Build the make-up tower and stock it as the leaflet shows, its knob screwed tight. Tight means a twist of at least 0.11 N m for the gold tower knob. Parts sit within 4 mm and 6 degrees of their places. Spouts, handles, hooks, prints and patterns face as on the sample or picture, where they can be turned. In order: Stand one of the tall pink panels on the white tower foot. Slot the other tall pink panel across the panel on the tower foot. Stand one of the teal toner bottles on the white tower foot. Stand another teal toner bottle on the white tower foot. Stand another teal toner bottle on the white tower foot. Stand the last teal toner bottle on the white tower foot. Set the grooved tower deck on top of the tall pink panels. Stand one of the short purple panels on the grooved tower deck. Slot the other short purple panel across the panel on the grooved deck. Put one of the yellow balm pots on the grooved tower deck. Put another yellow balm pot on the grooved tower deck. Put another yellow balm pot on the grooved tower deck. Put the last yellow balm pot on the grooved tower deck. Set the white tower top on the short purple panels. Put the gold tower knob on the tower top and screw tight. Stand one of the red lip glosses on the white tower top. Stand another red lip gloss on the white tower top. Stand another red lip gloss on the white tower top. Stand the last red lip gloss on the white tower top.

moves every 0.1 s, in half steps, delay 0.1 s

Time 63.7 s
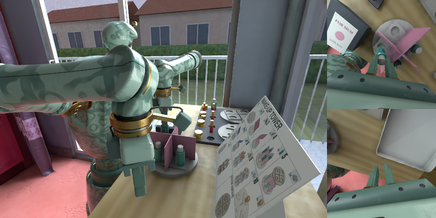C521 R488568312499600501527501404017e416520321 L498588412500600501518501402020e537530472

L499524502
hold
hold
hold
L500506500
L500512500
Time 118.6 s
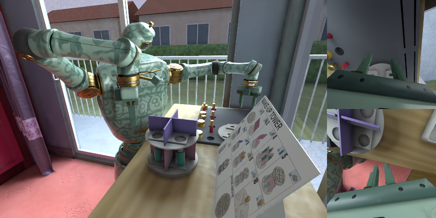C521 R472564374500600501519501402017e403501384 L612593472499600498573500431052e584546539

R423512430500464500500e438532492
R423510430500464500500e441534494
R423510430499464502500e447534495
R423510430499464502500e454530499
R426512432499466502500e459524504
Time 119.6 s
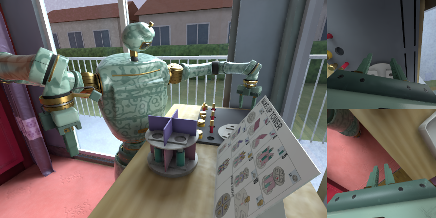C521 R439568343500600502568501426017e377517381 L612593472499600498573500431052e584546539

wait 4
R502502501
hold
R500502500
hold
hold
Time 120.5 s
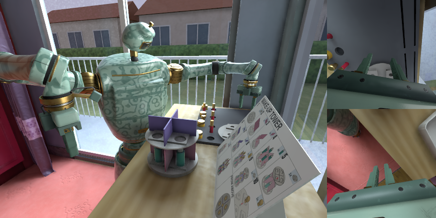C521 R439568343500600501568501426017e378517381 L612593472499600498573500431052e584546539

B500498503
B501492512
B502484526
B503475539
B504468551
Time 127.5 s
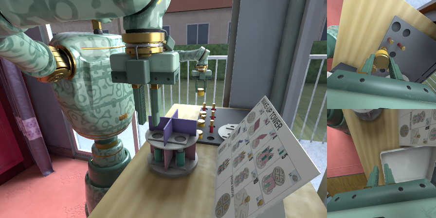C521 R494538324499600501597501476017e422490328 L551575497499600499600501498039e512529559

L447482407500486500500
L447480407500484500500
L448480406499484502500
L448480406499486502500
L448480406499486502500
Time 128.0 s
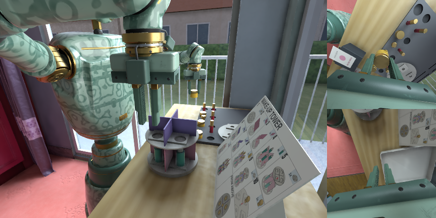C521 R494538324499600501597501476017e422490328 L538569474499600500599501510039e522530547

L449480408497484501500
L449480408498484499500
L447480407500486500500
L447480407499486502500e523476400
L448480406497486501500
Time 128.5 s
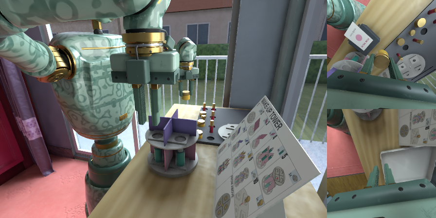C521 R494538324499600501597501476017e422490328 L523563449499600501597500524039e533525522

L448480406497486501500
L447480407497484501500
L447480407497484501500e492470398
L448480406500486500500e482474395
L448482406499486502500
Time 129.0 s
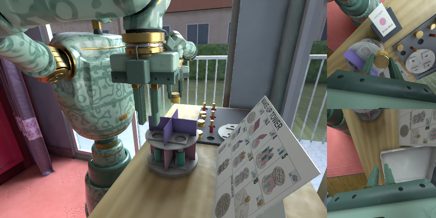C521 R494538324499600501597501476017e422490328 L507557421500600502592500539039e532516487

L448482406497486501500
L448488406497486501500
L451504409497486501500e456494412
L456536420497486501500e458522425
L467566437497486501500e466544443
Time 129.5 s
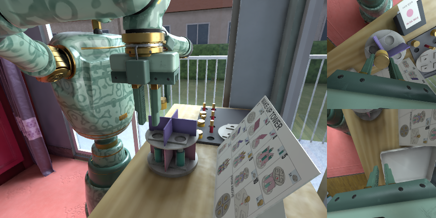C521 R493538324499600501597501476017e422490328 L494556398499600502587500550039e524511466

L481588464497486501500e480560470
L493592484497490501500
L499570497
L500544500
L500520500
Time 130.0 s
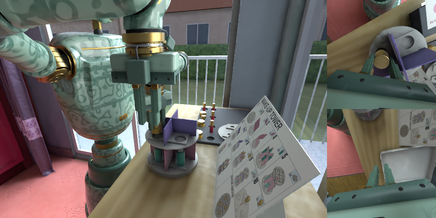C521 R494538324499600501597501476017e422490328 L491576390499600501582500557039e518526458

hold
hold
L501508503
L502512501
L500514500
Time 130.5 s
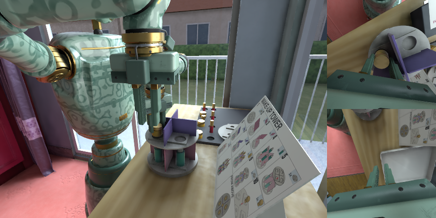C521 R494538324499600501597501476017e422490328 L491578390499600501582501557039e518528458

L498514499
L500514500
L500514500
hold
hold
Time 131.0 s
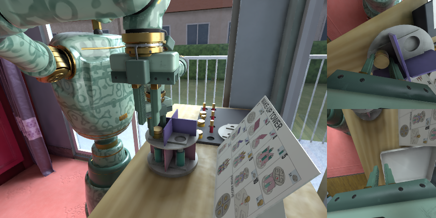C521 R494538324499600501597501476017e422490328 L491581390499600500582501557039e518529458

hold
L500502500
hold
hold
hold
L499502502500500500509
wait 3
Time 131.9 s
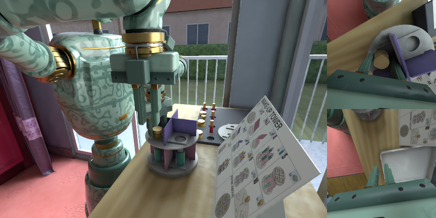C521 R494538324499600501597501476017e422490328 L491581390499600501582501557048e518529458

L500496500
L500484500
L499466502
L499440502
L510428510
L532436532500502500500
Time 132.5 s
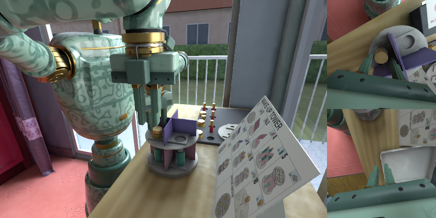C521 R494538324499600501597501476017e422490328 L492570391499600500582501557048e519520459

L554454554500502500504
L570474568500502500500e543486573
L575486573500502500500e540500579
L574492575502504501500e535500583
L576498576e529502581
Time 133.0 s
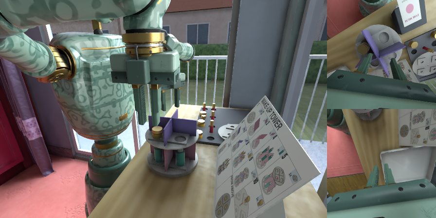C521 R494538324499600501597501476017e422490328 L508560407499600499583501555052e530516479

L577508574501502498500e524510583
L575520573501502498500e518518577
L570536570502504501500e512530571
L565552563e506542566
L554570554501502498500e499552555
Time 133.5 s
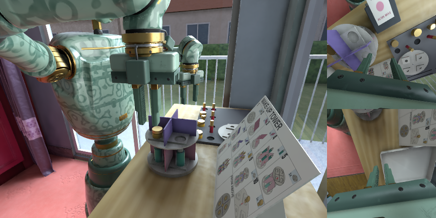C521 R494538324499600501597501476017e422490328 L527564424499600499585502553052e534522496

L544584544501502498500
L532594532501502498500
L520600521501504498500
L512600511
L504590505498502499500
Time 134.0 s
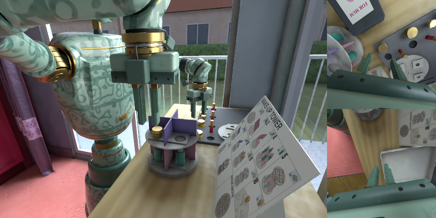C521 R494538324499600501597501476017e422490328 L539587434499600500586501550052e532538507

L499566502
L499540502
L500516500e496512500
hold
hold
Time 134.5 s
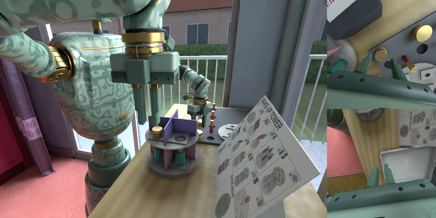C521 R494538324499600501597501476017e422490328 L539602435499600499587502550052e528548508

hold
hold
L498512499
L498522499
L499530502
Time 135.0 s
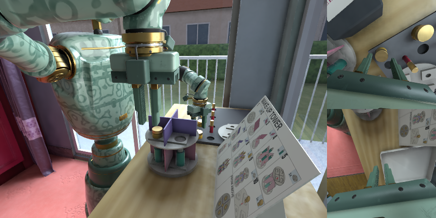C521 R494538324499600501597501476017e422490328 L539603435499600499587502550052e528549508

L499536502
L500534500
L500524500
L500512500
hold
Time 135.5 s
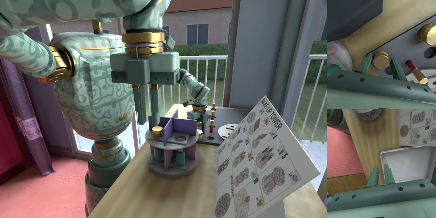C521 R494538324499600501597501476017e422490328 L539611435499600499587502550052e526553507

hold
L499502502500500500485
hold
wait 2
L500500500
L500488500500500500497
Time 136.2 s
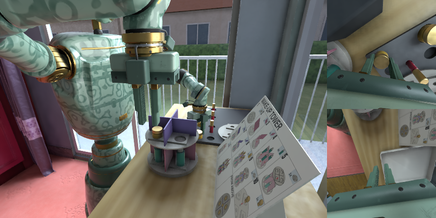C521 R494538324499600501597501476017e422490328 L539611435499600498587502550039e526553508

L498472499
L498448496
L495426493
L490414481
L483412469
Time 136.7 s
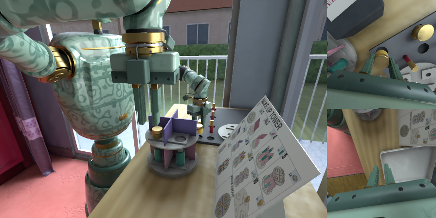C521 R494538324499600501597501476017e422490328 L539597434499600499587501550039e530544506

L477416457
L471424446
L466432439
L464438433
L465440429e491454423
